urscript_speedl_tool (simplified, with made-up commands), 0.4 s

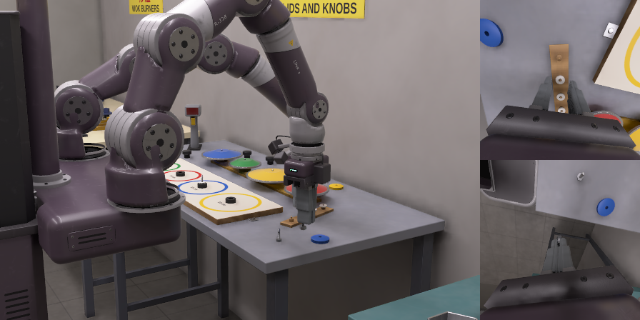R 132 414 1216, 1 100 0, 61 0 79, 3. L 155 471 1484, 0 100 0, -55 0 83, 33. Base. Camera 512, 0 24 97, 100 1 0

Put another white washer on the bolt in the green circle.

right: speedl(in_tool([0.000, 0.000, 0.000, 0.00, 0.00, 0.00]), a=5)
right: rq_move(254)
left: speedl(in_tool([0.001, 0.000, 0.028, 0.00, 0.00, 0.00]), a=5)
left: rq_move(165)
set_base([0.000, 0.000, 0.000])
